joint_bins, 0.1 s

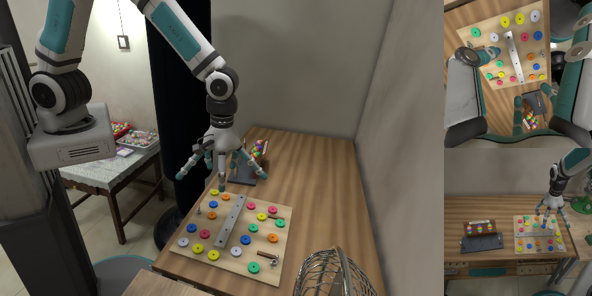R joints 38 20 118 0 42 -103, 421 -277 222, 0 0 -100, 41 91 0, 100, tips 0 -64 147, 113 -36 129, 33 45 147, -33 45 147, -113 -36 129. Torso joints 744. Camera 169 -811 612, 38 80 -46, 90 -43 1

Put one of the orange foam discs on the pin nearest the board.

127 130 129 128 125 138 133 128 130 128 128 128 128 126 126 128 130 126 128 128 128 128 128
